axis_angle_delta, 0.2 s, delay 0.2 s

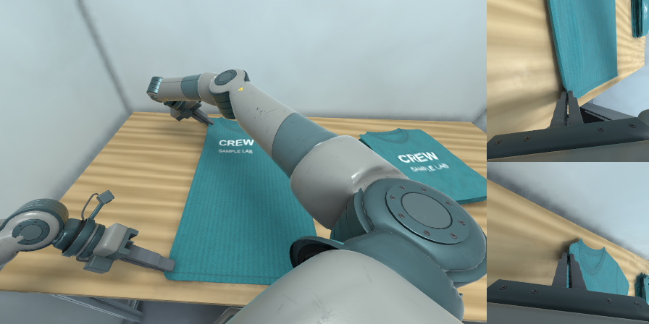R 783 -450 24, -10 -64 -76, -57 -59 57, 5. L 352 -24 26, -45 -46 -76, -53 -54 65, 4. Base. Head -42 45. Camera 117 -55 535, 52 -47 -71, -67 -74 0

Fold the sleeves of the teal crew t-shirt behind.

right position: 0.3 0.2 -0.3; rotation: -0.93 -0.26 0.27 0.2; gripper: 0.7
left position: 0.3 0.3 -0.4; rotation: 0.86 -0.51 -0.08 0.1; gripper: 0.6
base: 0.0 0.0 0.0
head: 0.2 0.1
